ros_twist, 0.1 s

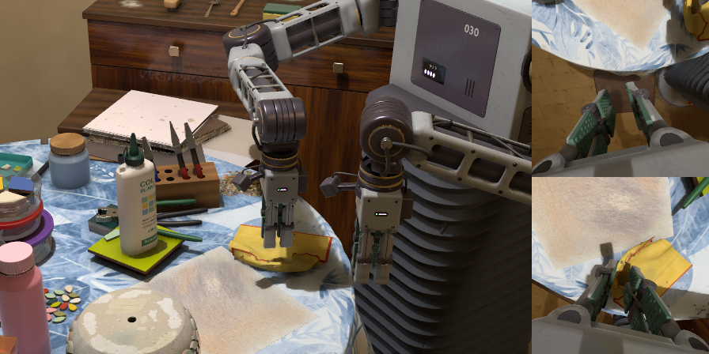R 556 40 843, -1 0 -100, -45 -89 0, 22. L 570 304 941, 0 1 -100, -58 -81 0, 29. Camera 1283 1019 1659, -50 -71 -50, -82 56 3

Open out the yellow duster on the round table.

right_twist: {linear: {x: -0.009, y: -0.051, z: 0.045}, angular: {x: -0.02, y: 0.04, z: 1.51}}
right_gripper: {position: 0.022}
left_twist: {linear: {x: -0.045, y: -0.091, z: -0.020}, angular: {x: 0.01, y: 0.05, z: -0.09}}
left_gripper: {position: 0.022}
